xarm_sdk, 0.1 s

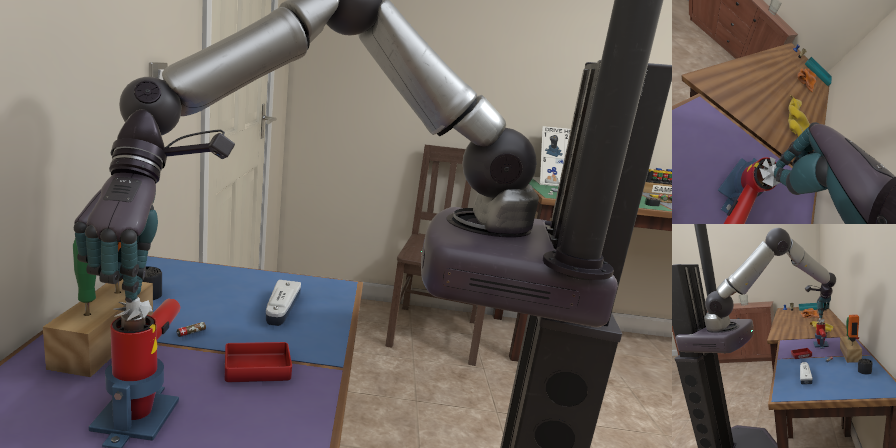R 474 396 183, 0 -1 -100, -24 97 0, 0, tips 15 40 124, 16 53 126, 6 43 74, -10 40 66, -21 39 60. Base. Camera 96 907 463, 24 -93 -29, -96 -27 9
arm.set_servo_cartesian([474.4, 396.4, 182.7, -179.7, -0.2, -166.2])
arm.set_gripper_position(0)
arm.move_thumb(15.1, 39.9, 124.2)
arm.move_index(16.5, 52.9, 126.0)
arm.move_middle(6.2, 43.4, 74.2)
arm.move_ring(-9.8, 40.3, 66.0)
arm.move_little(-21.4, 38.9, 59.7)
base.move(0.0, 0.0, 0.0)

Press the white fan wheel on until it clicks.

arm.set_servo_cartesian([474.8, 396.2, 173.1, -179.7, -0.2, -166.2])
arm.set_gripper_position(2)
arm.move_thumb(15.1, 44.9, 122.2)
arm.move_index(17.5, 44.9, 123.0)
arm.move_middle(6.1, 43.4, 73.2)
arm.move_ring(-9.8, 40.3, 65.0)
arm.move_little(-21.4, 38.8, 58.7)
base.move(0.0, -0.1, 0.0)
